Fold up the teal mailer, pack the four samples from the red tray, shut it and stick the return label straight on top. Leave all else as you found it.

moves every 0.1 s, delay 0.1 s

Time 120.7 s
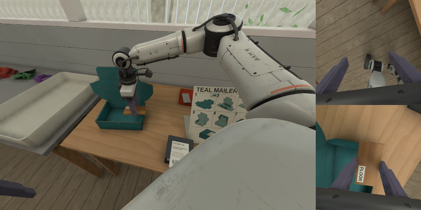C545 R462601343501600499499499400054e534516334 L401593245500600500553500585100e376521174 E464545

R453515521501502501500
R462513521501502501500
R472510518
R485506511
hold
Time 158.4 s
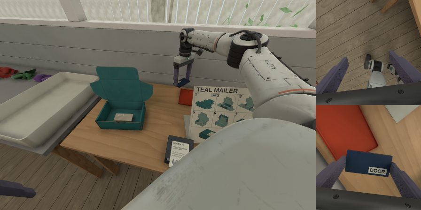C545 R532593399505600495428500431105e562523335 L401593245500600500553500585100e376521174 E464545

R466480485500481500500e493486499
R468480480500481500500e497485499
R471480477500481500500e500488499
R473481475499481501500e503490497
R475481473499481501500e503489497
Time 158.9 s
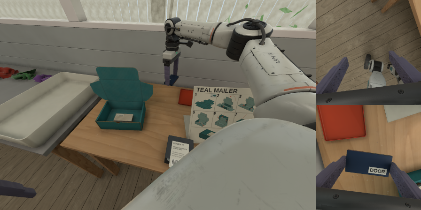C545 R515583388506600498458501409105e561517334 L401593245500600500553500585100e376521174 E464545

R477481471499482500500
R478482470500482500500
R478484470500481500500
R479485470499481500500
R478486469499481500500
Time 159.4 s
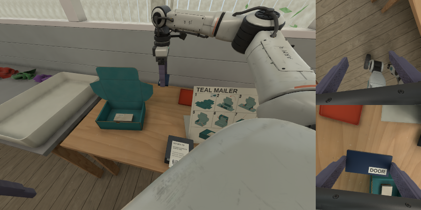C545 R501572370507600500496501400105e562512333 L401593245500600500553500585100e376521174 E464545

R478488469499481500500
R477489469499481500500
R476491470499481500500
R475495471500482500500e487492499
R474498472500482500500e485492499
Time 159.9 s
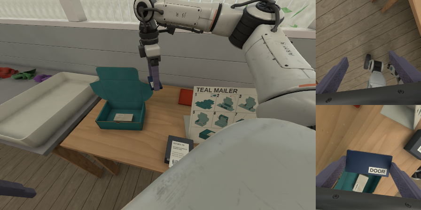C545 R488568354507600503532501405105e557508332 L401593245500600500553500585100e376521174 E464545

R472502475499481500500e481496500
R471506478499481501500
R470511482500481501500
R469514485500481500500
R470518490500481500500
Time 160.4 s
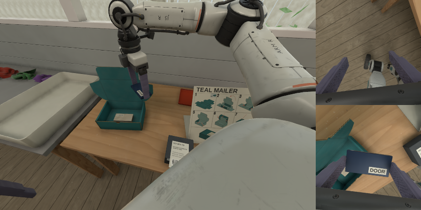C545 R472573343506600504564500423105e544508333 L401593245500600500553500585100e376521174 E464545

R471522495500482501500
R473525499500482501500
R474526502500481500500
R475526504500481500500
R476527506500481501500
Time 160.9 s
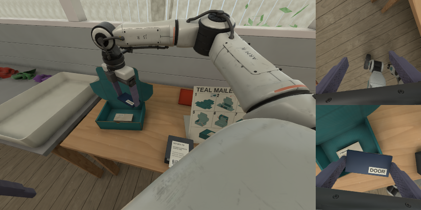C545 R459586343504600505585499448105e531515333 L401593245500600500553500585100e376521174 E464545

R478527508501481501500
R480528509501481500500
R480528510501481500500
R481527510500481501500
R484525510500483501500
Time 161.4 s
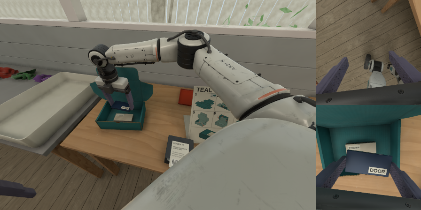C545 R447601348502600506598500482105e520525331 L401593245500600500553500585100e376521174 E464545

R486522509501486501500
R492513506501491500500
hold
R500499500
hold
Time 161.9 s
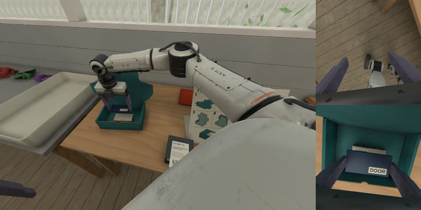C545 R444607351500600507600500496105e516529330 L401593245500600500553500585100e376521174 E464545

R500502500
R500513500
R500525500
R500532500
R500533500
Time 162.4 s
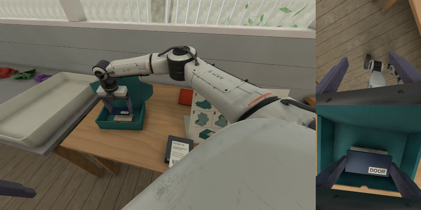C545 R444618351500600507600500496105e515534329 L401593245500600500553500585100e376521174 E464545

R499525500
R500516500
R500508500
R500502500
hold
